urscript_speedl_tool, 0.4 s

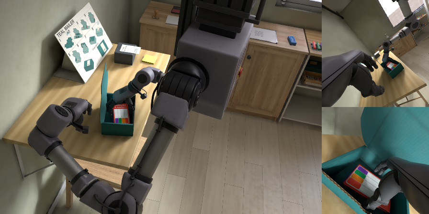R -85 1102 1209, 0 100 0, -99 0 -16, 86, tips 15 -4 124, 25 97 125, 5 97 125, -11 40 66, -27 37 59. L -187 829 853, 6 94 34, -18 34 -92, 52, tips 15 -13 124, 23 -80 126, 5 -80 125, -11 -40 66, -27 -38 59. Base. Camera 2133, 6 66 75, 100 -10 0

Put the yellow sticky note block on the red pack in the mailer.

speedl(in_tool([-0.007, -0.016, -0.148, -0.01, 0.00, -0.02]), a=5) # right
rq_move(25) # right
set_thumb([0.000, 0.000, 0.000]) # right
set_index([0.000, 0.000, 0.000]) # right
set_middle([0.000, 0.000, 0.000]) # right
set_ring([0.000, 0.000, 0.000]) # right
set_little([0.000, 0.000, 0.000]) # right
speedl(in_tool([0.000, 0.000, 0.000, 0.00, 0.00, 0.00]), a=5) # left
rq_move(118) # left
set_thumb([0.000, 0.000, 0.000]) # left
set_index([0.000, 0.000, 0.000]) # left
set_middle([0.000, 0.000, 0.000]) # left
set_ring([0.000, 0.000, 0.000]) # left
set_little([0.000, 0.000, 0.000]) # left
set_base([0.000, 0.000, 0.000])
